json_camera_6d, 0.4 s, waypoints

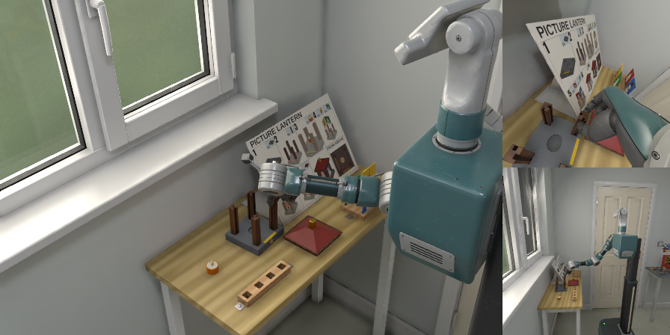R 69 97 1718, -22 64 73, 65 -46 60, 6, tips 16 32 124, 16 60 125, 6 45 62, -10 42 56, -22 42 51. Base. Camera 1192, -5 -82 -57
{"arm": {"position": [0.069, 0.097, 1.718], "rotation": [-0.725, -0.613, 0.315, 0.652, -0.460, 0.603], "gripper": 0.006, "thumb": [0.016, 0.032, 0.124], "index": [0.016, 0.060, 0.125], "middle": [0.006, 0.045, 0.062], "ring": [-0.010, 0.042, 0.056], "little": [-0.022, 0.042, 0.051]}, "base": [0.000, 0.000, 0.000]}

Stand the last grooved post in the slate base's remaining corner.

{"arm": {"position": [0.069, 0.096, 1.717], "rotation": [-0.727, -0.608, 0.319, 0.650, -0.460, 0.605], "gripper": 0.000, "thumb": [0.017, 0.042, 0.121], "index": [0.018, 0.051, 0.122], "middle": [0.006, 0.045, 0.062], "ring": [-0.010, 0.043, 0.056], "little": [-0.022, 0.042, 0.051]}, "base": [0.000, 0.000, 0.000]}
